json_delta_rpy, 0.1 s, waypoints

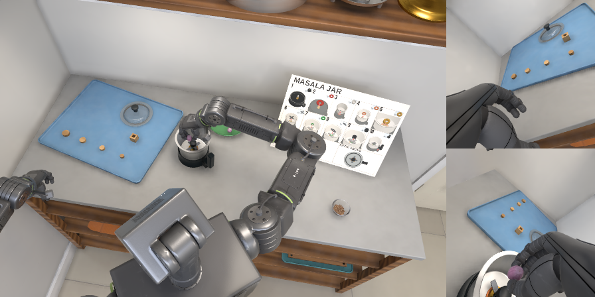R 512 -228 146, 0 0 -100, 76 64 0, 11, tips 13 26 104, 20 52 105, 5 47 105, -9 35 47, -18 35 43. L 544 253 140, 0 0 -100, -94 33 1, 44, tips 13 -11 105, 20 -68 105, 5 -68 105, -8 -34 55, -18 -33 50. Base. Camera -97 34 1082, 46 -31 -83, -49 -87 5

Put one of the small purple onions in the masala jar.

{"right": {"position": {"x": -1.0, "y": -1.6, "z": -44.9}, "rotation": {"roll": 0.2, "pitch": -0.3, "yaw": -0.3}, "grip": 0.00, "thumb": {"thumb_x": 0.9, "thumb_y": 11.0, "thumb_z": -3.2}, "index": {"index_x": -1.0, "index_y": -6.4, "index_z": -1.9}, "middle": {"middle_x": 0.0, "middle_y": -3.3, "middle_z": -1.2}, "ring": {"ring_x": 0.0, "ring_y": 1.0, "ring_z": 0.0}, "little": {"little_x": 0.6, "little_y": -0.9, "little_z": 0.9}}, "left": {"position": {"x": -0.6, "y": -0.1, "z": 0.9}, "rotation": {"roll": 0.0, "pitch": -0.2, "yaw": 0.3}, "thumb": {"thumb_x": 0.6, "thumb_y": 0.2, "thumb_z": -1.0}, "index": {"index_x": 0.0, "index_y": 0.2, "index_z": 0.0}, "ring": {"ring_x": 0.0, "ring_y": 0.1, "ring_z": -0.7}, "little": {"little_x": 0.5, "little_y": 0.1, "little_z": -0.5}}, "base": {"forward": 0.0, "left": -0.1, "turn_left": 0.0}}
